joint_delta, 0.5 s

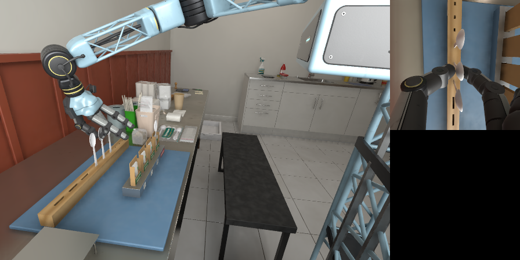R joints 30 92 64 83 80 -82 41, 791 -5 159, -2 -36 -93, -96 -25 11, 1, tips 0 -12 176, 30 125 157, 0 13 179, -30 125 157. Torso joints 788. Base. Camera 200 513 482, 34 -86 -37, -92 -39 7

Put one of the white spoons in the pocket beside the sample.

R531460525558521471509499t500502499i500489509m500494498r500488509 B500500500
